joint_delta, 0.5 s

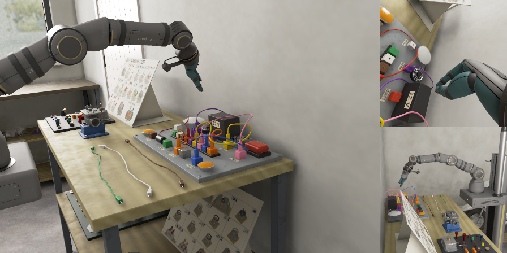R joints 6 57 11 39 23 52 -85, 711 54 194, 37 -14 -92, 42 91 3, 0, tips 12 35 104, 16 44 106, 6 37 57. Torso joints 578. Base. Camera 137 -942 378, 45 85 -26, 87 -48 -6

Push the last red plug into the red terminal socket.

R455378461729510340647510t500489500i498512500m500500505 B500500500
